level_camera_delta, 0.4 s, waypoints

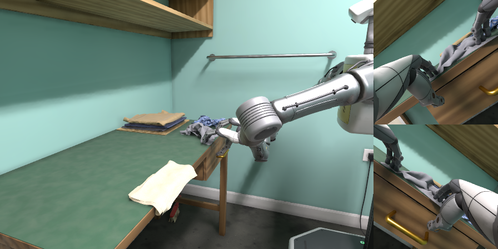R 194 384 1254, -62 76 17, -73 -64 21, 66, tips 12 11 134, 25 93 135, 6 93 136, -11 92 131. L 115 385 1085, -58 76 30, 67 65 -36, 66, tips 12 -11 134, 25 -93 136, 7 -93 135, -11 -92 131. Base. Camera 1171, 0 25 97, 100 1 0

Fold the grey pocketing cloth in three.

R508502497500500499497t500500500i500496500m500495499r500500500 L514502492500500499485t500500500i500506500m500505500r500500500 B500500500
